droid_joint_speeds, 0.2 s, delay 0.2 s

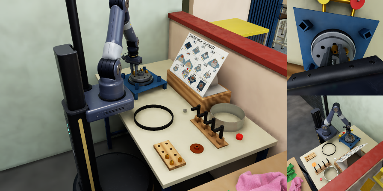R joints -43 36 107 0 37 13, 326 251 138, 0 -1 -100, -51 86 -1, 19. Torso joints 583. Base. Camera -369 -1248 965, 39 76 -53, 88 -47 -2

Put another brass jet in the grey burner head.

[0.01, 0.07, 0.01, 0.00, -0.09, -0.01, 1.00, 0.000, 0.000, 0.000, 0.00]
